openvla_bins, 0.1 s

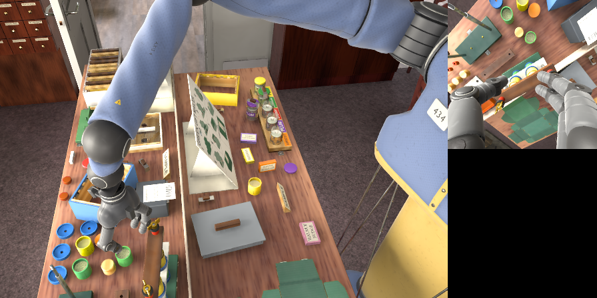R -253 229 1002, 0 70 72, 55 -60 58, 56, tips 0 -40 176, 15 38 178, -15 38 178. Base. Camera 1956, 0 -70 -72

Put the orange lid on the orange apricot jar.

116 127 142 129 141 141 94 128 128 128 128 128 128 128 128 128 128 128 128
